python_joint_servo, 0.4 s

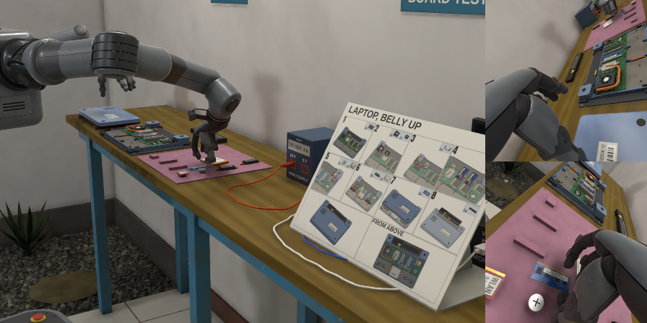R joints 39 97 -53 106 131 -55 -69, 477 -365 22, -1 -1 -100, 28 96 -1, 20, tips 17 21 108, 26 71 109, 6 44 75, -13 40 67. L joints 30 70 -14 91 115 -71 -53, 590 319 124, 11 -24 -97, -38 89 -26, 96, tips 17 13 122, 29 -106 123, 6 -107 125, -18 -107 121. Torso joints 568. Base. Camera -518 -1682 490, 63 73 -27, 76 -65 0
right.servo_j([0.673, 1.701, -0.916, 1.857, 2.280, -0.961, -1.206])
right.gripper.move(0.020)
right.move_thumb(0.017, 0.021, 0.108)
right.move_index(0.026, 0.071, 0.109)
right.move_middle(0.006, 0.044, 0.075)
right.move_ring(-0.013, 0.040, 0.067)
left.servo_j([0.524, 1.230, -0.251, 1.592, 2.013, -1.245, -0.927])
left.gripper.move(0.096)
left.move_thumb(0.017, 0.013, 0.122)
left.move_index(0.029, -0.106, 0.123)
left.move_middle(0.006, -0.107, 0.125)
left.move_ring(-0.018, -0.107, 0.121)
torso.move(0.568)
base.move(0.000, 0.000, 0.000)

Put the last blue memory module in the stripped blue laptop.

right.servo_j([0.681, 1.667, -0.973, 1.856, 2.272, -0.886, -1.245])
left.servo_j([0.522, 1.230, -0.251, 1.592, 2.013, -1.244, -0.929])
torso.move(0.569)
